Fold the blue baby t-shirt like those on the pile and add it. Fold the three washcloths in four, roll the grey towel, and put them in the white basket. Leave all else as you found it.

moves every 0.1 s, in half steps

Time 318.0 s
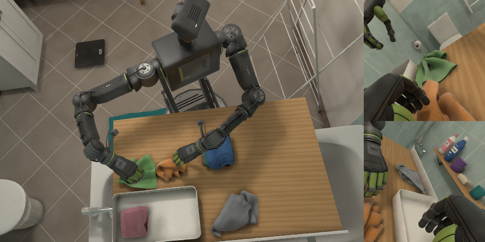C567 R413800312519598490586478454030t515524625i521569625m504569625r487570622l472572609e351779390 L460831334470595489589532533036t515479624i521428625m504427625r488427622l473425610e547806398

hold
L503496504
L504496505
R503498504
hold
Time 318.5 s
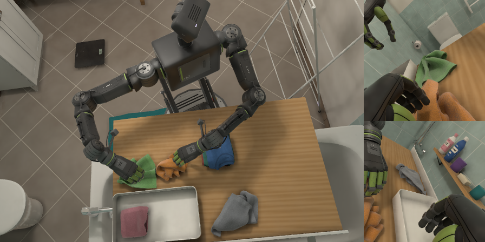C567 R413800312519598490586478454030t515524625i521569625m504569625r487570622l472572609e351779390 L460831334470595489589532533036t515479624i521428625m504427625r488427622l473425610e548806398

hold
hold
L505506503498500508500
L512516502494500515500
L515520501493500517500
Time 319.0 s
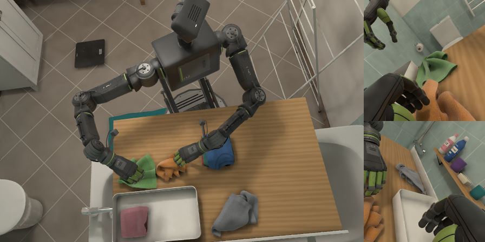C567 R413800312519598490586478454030t515524625i521569625m504569625r487570622l472572609e351779390 L461833334465593487587537532036t515479624i521428625m504427625r488427622l473425610e549810400

L514518503494500515500
L507516504496500512500
L503514504
L499512502
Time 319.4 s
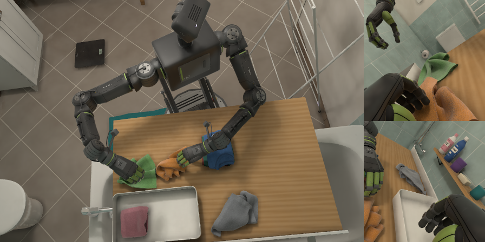C567 R413800312519598490586478454030t515524625i521569625m504569625r487570622l472572609e351779390 L462837334458589485584545531036t515479624i521428625m504427625r488427622l473425610e550817404

L497510501
L493506501
L488500498
L486498497
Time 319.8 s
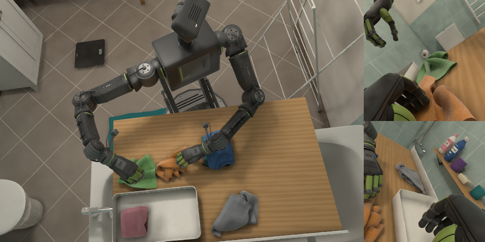C567 R413800312519598490586478454030t515524625i521569625m504569625r487570622l472572609e351779390 L461839334458589485584545531036t515479624i521428625m504427625r488427622l473425610e548817404

L484498496
L483498498e488488489
L488498498e492484489
L494496499
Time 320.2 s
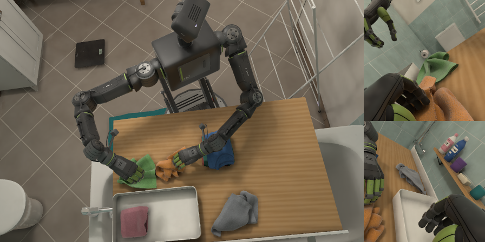C567 R413800312519598490586478454030t515524625i521569625m504569625r487570622l472572609e351779390 L457839332458589485584545531036t515479624i521428625m504427625r488427622l473425610e546815402

hold
hold
hold
L501498503t500495500i500503500m500504500r500505500l500504500
Le502490496
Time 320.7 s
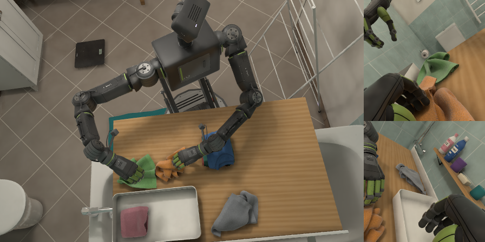C567 R413800312519598490586478454030t515524625i521569625m504569625r487570622l472572609e351779390 L457839332458589485584545531032t515476624i521430625m504429625r488429622l473427610e546815402

L501500503t500495500i500503500m500504500r500505500l500504500
L503500504t500496500i500503500m500504500r500506500l500505500e505488496
Lt500496500i500503500m500504500r500506500
L501500503t500496500i500503500m500504500r500506500l500505500
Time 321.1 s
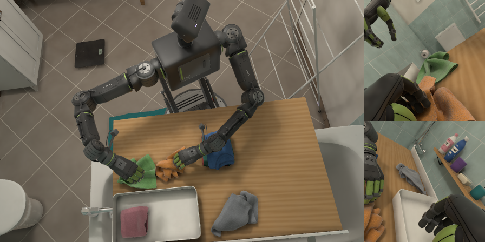C567 R413800312519598490586478454030t515524625i521569625m504569625r487570622l472572609e351779390 L457839332458589485584545531023t515472624i521433625m504434625r488436622l472432610e547813401

L501500503t500496500i500503500m500504500r500506500l500506500
Lt500496500i500503500m500504500r500506500l500506500
Lt500496500i500503500m500504500r500506500l500506500
Lt500496500i500503500m500504500r500506500l500506500
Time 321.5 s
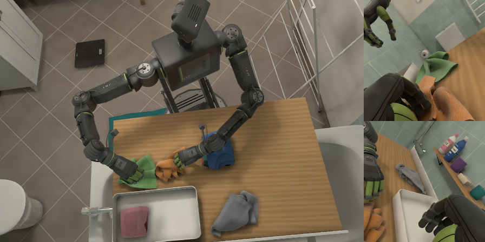C567 R413800312519598490586478454030t515524625i521569625m504569625r487570622l472572609e351779390 L457839332458589485584545531013t515467624i521437625m504439625r488444622l472440610e547813401

Lt500496500i500504500m500504500r500506500l500506500
Lt500496500m500504500r500506500l500506500
Lt500496500i500498500m500504500r500506499l500506499
Lt500495500m500505500l500506499
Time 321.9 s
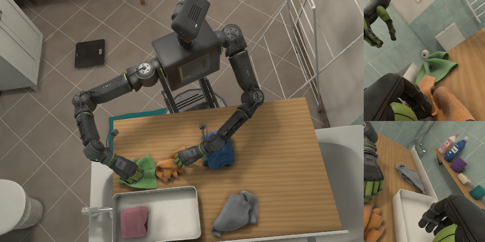C567 R413800312519598490586478454030t515524625i521569625m504569625r487570622l472572609e351779390 L457839332458589485584545531006t515462624i521438625m504444625r487451622l472448609e547813401

Lt500495500m500505500r500503500
Lt500495500m500505500
Lt500495500m500505500
Lt500495500i500499500m500505500
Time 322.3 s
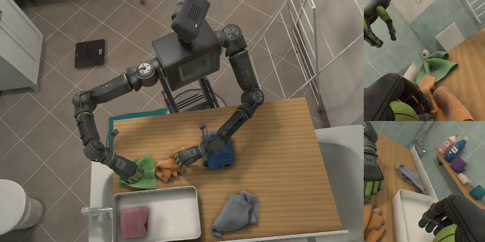C567 R413800312519598490586478454030t515524625i521569625m504569625r487570622l472572609e351779390 L457839332458589485584545531000t515457625i521437625m504449625r487453622l472451609e547813401

Lt500497499m500500499r500495500l500497501
Lt501485493i500508498m501504497r500496500l501496500
L501496503t503469486i499517495m501510495r500498500l501499500
L499486502501500498500t504463479i499521492m501513494r500501500
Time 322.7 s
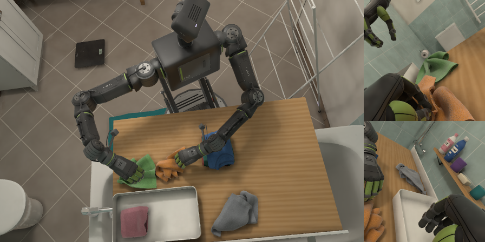C567 R413800312519598490586478454030t515524625i521569625m504569625r487570622l472572609e351779390 L457839332458590485584545531000t516446621i521439625m504454624r487450622l473448609e547813401

L496476500500500496500t504469482e500470487
L495472502500500496500i499521492e501460482
L495472502502500496500m500504498e499464486
L496472500502500496500e497468489
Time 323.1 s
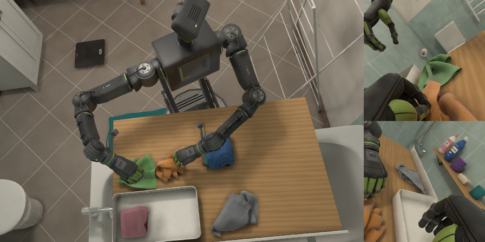C567 R413800312519598490586478454030t515524625i521569625m504569625r487570622l472572609e351779390 L456834332461591485585542531000t516443621i520436626m505458621r487451622l473449609e548806398

L496472500502500496500e495468488
L496470500e495466488
L496474500502500496500t505478483m500501498r500498500l500498500e494468490
L499484502e495480493
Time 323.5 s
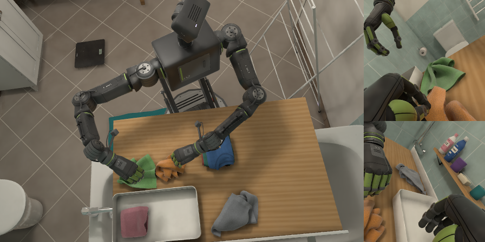C567 R413800312519598490586478454030t515524625i521569625m504569625r487570622l472572609e351779390 L455828331463592487586539532000t515442620i520437626m504459621r487450622l473448609e547799396

L501494503t504485489i501518494m500499500
Lt503493494i501513496m500497502
Lt501501499i501507499m500494503
L502498505t500505500i500504499m499494503
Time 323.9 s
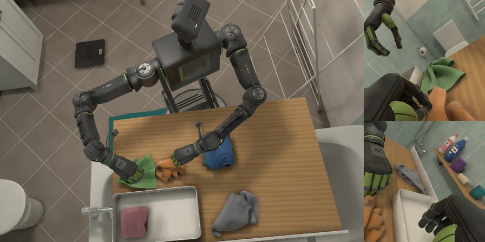C567 R413800312519598490586478454030t515524625i521569625m504569625r487570622l472572609e351779390 L455828331463592487586539532000t516445619i522438626m505458621r487449622l473447609e547798396

L507498513497502501500t499512502i500499500m499489504r500495500l499495501
L511498522t498525504i500492501m499481504r500486501l500490501
L514500525499502502500t498532504i500487501m498475503r500482500l499484501
L515500526501504503500m500483501r500488499l499484500
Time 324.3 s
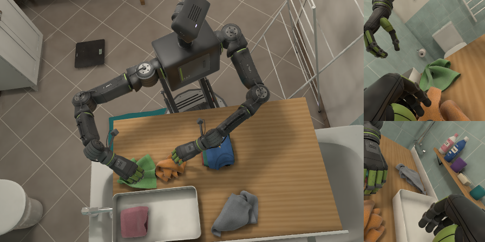C567 R413800312519598490586478454030t515524625i521569625m504569625r487570622l472572609e351779390 L457828335462592487587540530025t515472623i522429627m503435625r487434622l472434610e551799397

L514500525501504503500m501488501r500491499l500489499
L514500525499504502500i499499499m501495500r500495500l501494499
L513500527499504502500
L514500525499502502500t500500501
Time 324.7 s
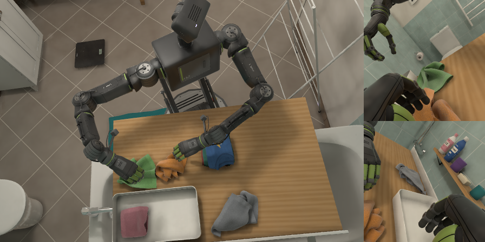C567 R413800312519598490586478454030t515524625i521569625m504569625r487570622l472572609e351779390 L460829341460591487587541528038t514480623i521427626m504428625r487428622l472426609e556801400

L510504524499502502500i500501500
L506508522
L503510520t501499500
L504510518
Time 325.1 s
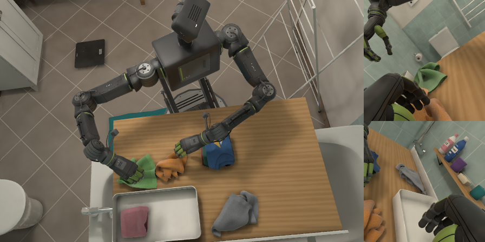C567 R413800312519598490586478454030t515524625i521569625m504569625r487570622l472572609e351779390 L461831345460591487587542527037t515480624i521427626m504428625r487428622l473426609e559803402

L505510521
L506510519
L504512514e505498503
L501514507
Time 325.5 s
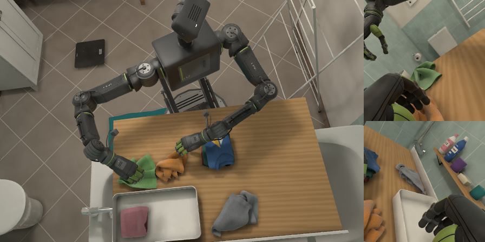C567 R413800312519598490586478454030t515524625i521569625m504569625r487570622l472572609e351779390 L462834348460591487587542527036t515479624i521427626m504428625r487428622l473426609e561803404

L498514504
L499516502
L501514503
L501512503
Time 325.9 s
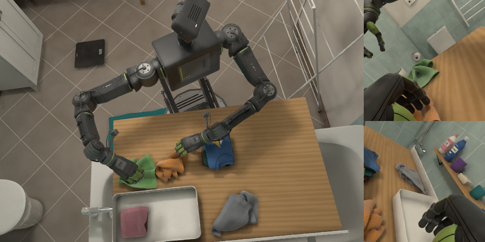C567 R413800312519598490586478454030t515524625i521569625m504569625r487570622l472572609e351779390 L461838348460591488587542527036t515479624i521427626m504428625r487428622l473426609e561805404

L497508501
L491502500
L487498500
L488496498
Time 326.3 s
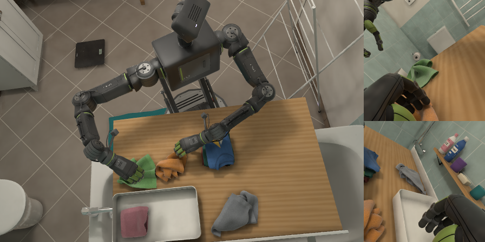C567 R413800312519598490586478454030t515524625i521569625m504569625r487570622l472572609e351779390 L459839347460591488587542527036t515479624i521427626m504428625r487428622l473426609e559806404

L489496499
L489496499
hold
hold
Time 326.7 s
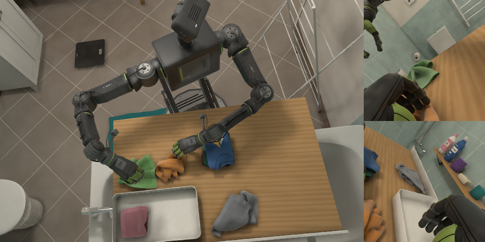C567 R413800312519598490586478454030t515524625i521569625m504569625r487570622l472572609e351779390 L457839346460591488587542527036t515479624i521427626m504428625r487428622l473426609e557806402

hold
L499496502t500496500i500506499m500505500r500505500l500505500
hold
L497498501t500496500i500506500m500505500r500505500l500505500
L496498503t500496500i500504500m500505500r500505500l500505500
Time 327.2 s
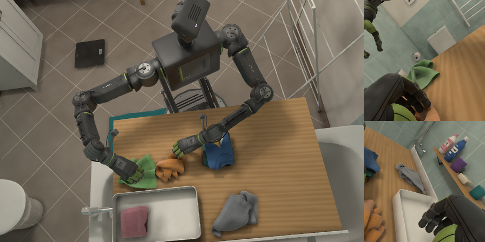C567 R413800312519598490586478454030t515524625i521569625m504569625r487570622l472572609e351779390 L457838346460591487587542527027t515475624i521434625m504433625r487433622l472431609e557806402

Li500504500m500505500r500505500l500505500
L498496504t500496500i500505500m500505500r500505500l500505500
L499496502t500496500m500505500r500505500l500505500
Lt500496500i500504500m500505500r500505500l500505500
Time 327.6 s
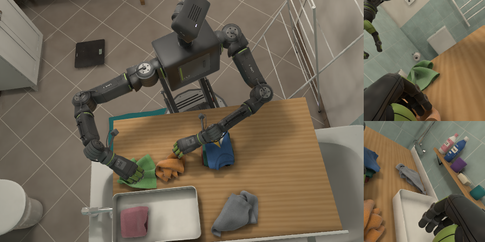C567 R413800312519598490586478454030t515524625i521569625m504569625r487570622l472572609e351779390 L456838346460591487587542527016t516471624i521439625m504440625r487439622l472438609e556806402

Lt500496500i500505500m500505500r500505500l500505500
Lt499496500i500505500m500505500r500505500l500505500
Lt499496500i500505500m500505500r500506500l500505500
Lt500496500i500505500m500505500r500506500l500505500
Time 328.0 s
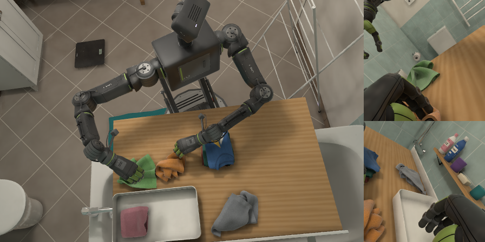C567 R413800312519598490586478454030t515524625i521569625m504569625r487570622l472572609e351779390 L456838346460591487587542527005t515466624i521445625m504446625r487446622l472444609e556806402

Lt500495500i500505500m500505500r500506500l500506500
Lt500495500i500505500m500505500r500506500l501506500
Lt500495500i500506499m500505500
Lt500494499i500506498
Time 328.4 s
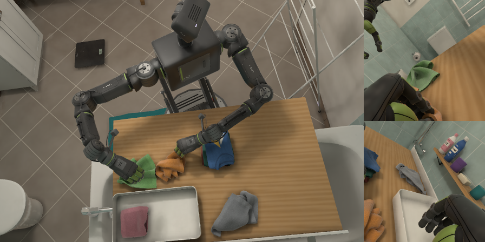C567 R413800312519598490586478454030t515524625i521569625m504569625r487570622l472572609e351779390 L456838346460591487587542527000t515464625i522449626m504450626r487453622l473450609e556806402

Lt500494499i499503499m500502499
Lt502481494i498510496m501506497
Lt504468485i497518492m501510494
Lt506459477i497524488m502513492
hold
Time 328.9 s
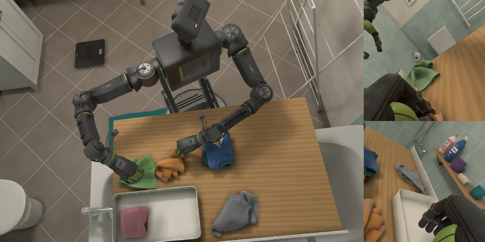C567 R413800312519598490586478454030t515524625i521569625m504569625r487570622l472572609e351779390 L456838346460591487587542527000t516460624i522449626m502452625r487453622l473451609e556806402

Lt505462479m503511494
hold
L501496503
L499482502501498498500
L496468500
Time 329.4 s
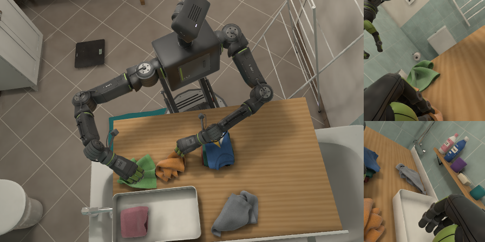C567 R413800312519598490586478454030t515524625i521569625m504569625r487570622l472572609e351779390 L456837346461591488587541528000t516460624i522449626m503452625r487453622l473451609e557805402

L493464501501496498500
L495464502500496496500
L496464500500496496500
L496464500e491462486
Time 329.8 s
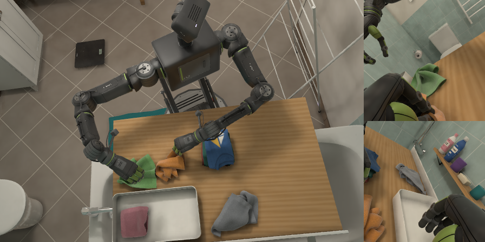C567 R413800312519598490586478454030t515524625i521569625m504569625r487570622l472572609e351779390 L455829345463592487587539530000t516460624i522449626m503452625r487453622l473451609e556798399

L496464500501498498500e492466489
L496466500502496496500
L497478501
L499490502
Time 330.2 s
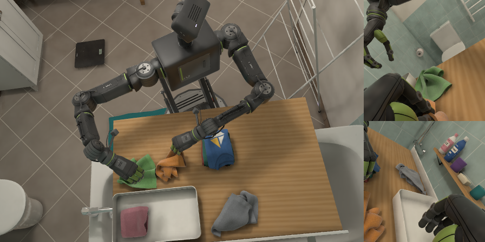C567 R413800312519598490586478454030t515524625i521569625m504569625r487570622l472572609e351779390 L454823345465593487587537532000t516460624i522449626m503452625r487453622l473451609e555791398

hold
hold
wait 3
Rt500499500i500501500m500501500r500501500l500501500 L501470503499500502500
L502440501498498504500
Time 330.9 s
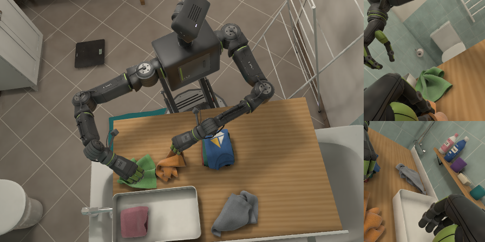C567 R413800312519598490586478454030t515524625i521569625m504570625r487570622l472572609e351779390 L453821345465593487587538532000t516460624i522449626m503452625r487453622l473451609e555791397

L502428501
L504430502498498504500
L502430501498496504500e501462498
L503432499498496504500e499460497
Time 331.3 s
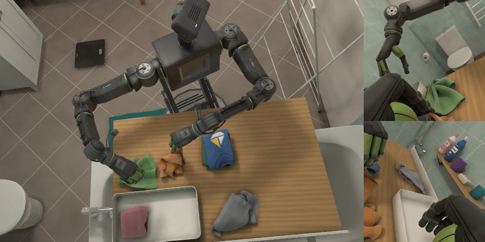C567 R413800312519598490586478454032t515524624i521570625m504570625r487571622l472572609e351779390 L454805344463592485585540534000t516460624i522449626m503452625r487453622l473451609e556783397

L502432501498498504500e495466497
L504430500498498504500e497464501
Re501504498 L504430500498498504500
R503494504501500498500 L506430501500498504500t505462479i496524488m502512494
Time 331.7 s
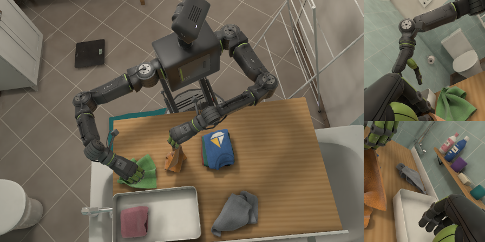C567 R413800312519598490586478454032t515524624i521570625m504570625r487571622l472572609e351780390 L454793344461591483584542535000t516460624i522449626m503452625r487453622l473451609e556775397

R503492504503504495500 L510426503498496504500
R503498504507508492500 L515432501498494504500
R503494504508508489500 L517426502497494505500
R503492504508508489500 L518426501497494505500
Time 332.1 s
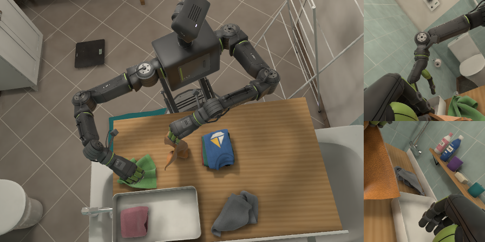C567 R414799312523597492583476450032t515524624i521570625m504570625r487571622l472572609e351779391 L456777344459589481581545537000t516460624i522449626m503453626r487453622l473451609e557767399

R504492505507510488500 L520426502497496505500
R504492505507510488500 L521428502497496505500
R506494506508510489500 L521430502497494505500
R508494507508510489500 L524430502497494505500
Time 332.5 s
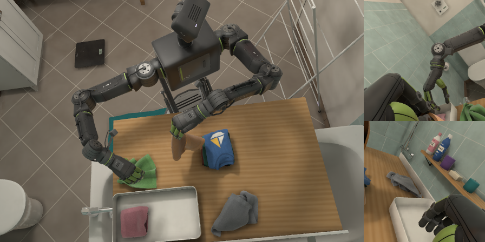C567 R415798312533594497576472442032t515524624i521570625m504570625r487571622l472572609e350779392 L461759343456587477577550539000t516460624i522449626m503453626r487453622l473451609e558762401

R512492507508508489500 L530436503498494504500e507470513
R519492508508510489500 L539444503498494504500e514474517
R531492510510514485500 L554452502498492504500e524482520
R538492514512516482500 L564462503498490504500t505462478e532490522
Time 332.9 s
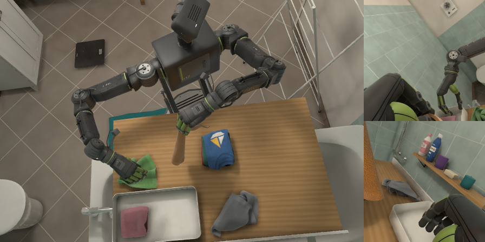C567 R419797314542591500568469433032t515524624i521570625m504570625r487571622l472572609e350779394 L469747343455585474574552542000t516460624i522449626m503453626r487453622l473451609e561756404

R547492514514516478500 L573470503498490504500e539496525
R553492515514518478500e496504503 L580478503499490502500
R555492516516518479500e497506501 L585482503499490502500
R555490516514518478500e500502500 L587484504499490502500
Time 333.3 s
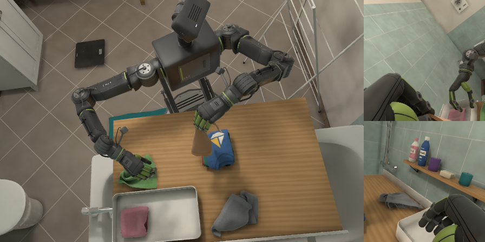C567 R431795317556583504553468421032t515524624i521570625m504570625r487571622l472572609e349779395 L486742343455584469569554547000t516459624i522449626m503453626r487453622l473451609e571757411

R557492517514516478500e501500498 L587484504499488502500
R557492517514516478500 L588484502499488502500
R557492517516518479500 L588484502500490500500
R559494518516518479500 L585484503500490500500
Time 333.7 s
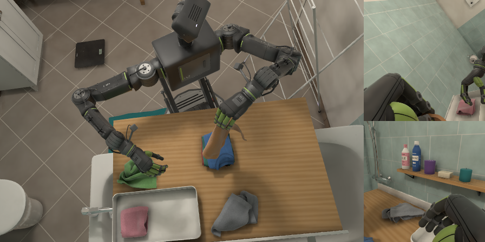C567 R444794320569572504537470412032t515524624i521570625m504570625r487571622l472572609e350779394 L506738343457583465565555552000t516459624i522449626m503453626r487453622l473451609e579759417

R561494517514518478500 L584486504499488502500
R563494518513518480500 L584490504497488501500e529504531
R566496520514516483500 L582494503499490502500e525504529
R570496522513514484500 L580496504500492500500e519504524
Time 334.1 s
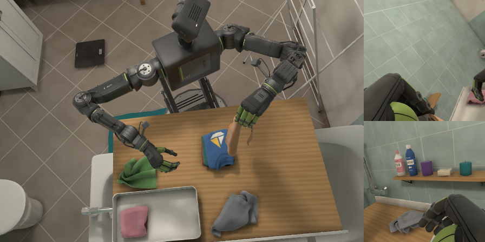C567 R458793323579561502521475405032t515524624i521570625m504570625r487571622l472572609e352779389 L524736343459582461559557557000t516459624i522449626m503453626r487453622l473451609e585760424

R571498520510512485500 L577500505500494500500e518510521
R573500521510512485500 L574502506500492500500e518510521
R574500522510512485500 L574504506500492500500e517510523
R575498520510512485500 L574504506501492498500e514508521
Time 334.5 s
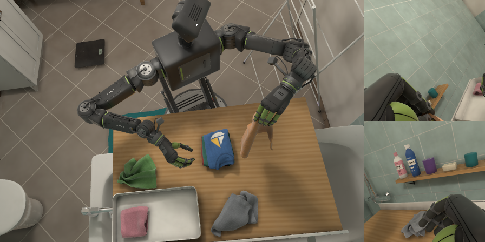C567 R474793328585552499510482402032t515524624i521570625m504570625r487571622l472572609e359781377 L541737344461582459556557560000t516459624i522449626m503453626r487453622l473451609e589762429

R575498520510514485500 L574504506500492500500e513508518
R574498522509514484500e563516434 L574504506500492500500e511508517
R574498522509512484500 L574506506500492500500e509504512
R576496523510512485500 L572504505500492500500e508500511
